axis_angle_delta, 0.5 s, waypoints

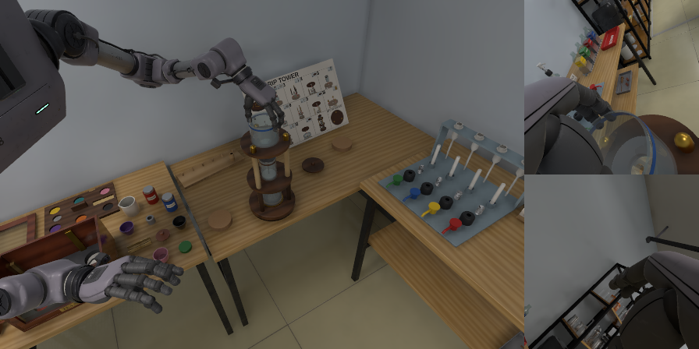R 399 -185 404, 87 -8 -49, 50 20 84, 96, tips 15 -12 123, 26 105 124, 5 106 125, -16 106 122, -40 102 103. L 461 383 385, 3 0 -100, -94 34 -2, 84, tips 15 3 124, 25 -95 125, 5 -97 125, -12 -43 56, -28 -40 51. Base. Camera 674 -390 925, -21 69 -69, 97 20 -10

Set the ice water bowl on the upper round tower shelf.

right position: 0.0 0.0 0.0; ring: 0.0 0.0 0.0
left position: 0.0 0.1 -0.6; rotation: 0.61 0.57 0.55 0.1; gripper: 7.1; thumb: -0.1 0.0 0.0; index: 0.0 0.1 0.0; middle: 0.0 0.1 0.0; ring: 0.0 0.0 0.0; little: 0.0 0.0 0.0
